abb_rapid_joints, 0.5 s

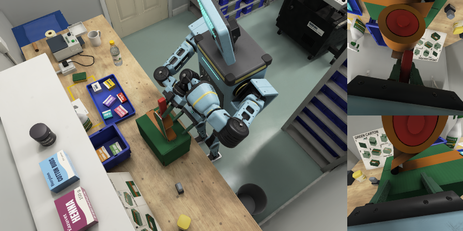R joints 80 -11 -91 110 7 -113 91, 368 148 207, 90 14 -41, 16 -99 0, 80. L joints 129 33 -90 122 69 -100 -89, 448 135 397, 77 18 -61, -15 98 10, 22. Torso joints 513. Base. Camera 638 676 1398, -20 -44 -87, -89 45 -2
T_ROB_R: MoveAbsJ [80.4,-11.2,-91.1,110.2,6.7,-112.9,90.9], vmax, fine, tool0;
T_ROB_R: g_MoveTo 80.4;
T_ROB_L: MoveAbsJ [129.2,32.5,-89.8,122.0,69.2,-100.5,-89.4], vmax, fine, tool0;
T_ROB_L: g_MoveTo 21.9;
Set_torso [513.2];
Set_base [0.0,0.0,0.0];

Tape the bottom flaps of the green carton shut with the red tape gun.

T_ROB_R: MoveAbsJ [79.7,-10.8,-90.8,109.4,8.3,-111.7,90.7], vmax, fine, tool0;
T_ROB_L: MoveAbsJ [128.5,50.2,-87.2,130.5,69.1,-94.4,-92.7], vmax, fine, tool0;
T_ROB_L: g_MoveTo 0.1;
Set_torso [510.8];
Set_base [0.0,-0.1,0.0];
